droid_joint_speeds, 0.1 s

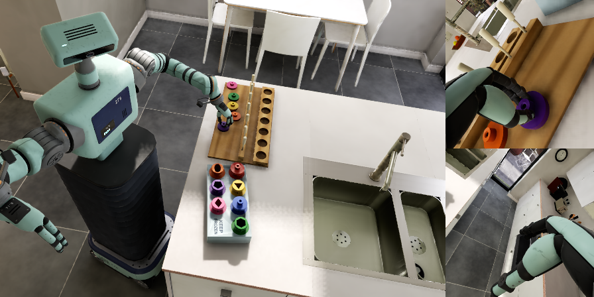R joints -18 106 70 92 148 -127 60, 312 -465 503, 0 0 -100, 100 0 0, 81, tips 13 -10 103, 18 89 104, 3 90 105. L joints -22 53 13 126 67 -74 35, 320 412 38, 0 0 -100, -100 5 0, 14, tips 13 -25 105, 21 -50 106, 5 -52 106. Torso joints 356. Base. Camera 728 -578 1160, -24 59 -77, 89 46 8

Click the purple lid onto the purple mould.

[0.00, 0.00, 0.00, 0.00, 0.00, 0.01, 0.00, 0.00, 0.000, 0.000, 0.000, 0.000, 0.000, 0.000, 0.000, 0.000, 0.000, 0.08, 0.40, 0.21, 0.30, 0.40, -0.35, 0.53, 1.00, 0.000, 0.000, 0.000, 0.000, 0.000, 0.000, 0.000, 0.000, 0.000, 0.000, 0.000, 0.000, 0.00]
